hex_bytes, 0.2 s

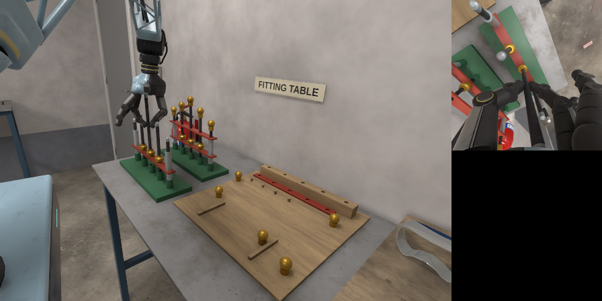R -280 237 880, -11 99 -1, -98 -11 -14, 5, tips 0 -16 175, 30 96 176, 0 12 177, -30 106 172. Camera 466, 1 36 93, 100 -4 0

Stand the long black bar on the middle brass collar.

7FE7EB8B2800800800FFF800800800800800800800800800800800800
